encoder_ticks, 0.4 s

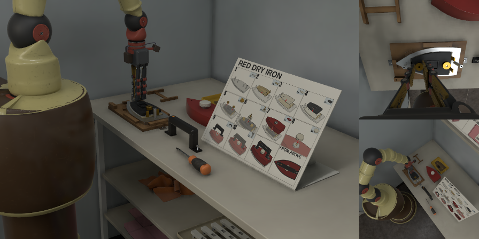R joints -5 6 43 107 0 23 -167, 461 36 79, 1 0 -100, -16 -99 0, 22. Torso joints 252. Base. Camera -667 -1412 701, 63 68 -37, 74 -68 1
1996,2120,2538,3262,2051,2313,150,22,252,0,0,2048

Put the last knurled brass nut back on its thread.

1996,2129,2543,3258,2050,2306,228,12,252,0,0,2048
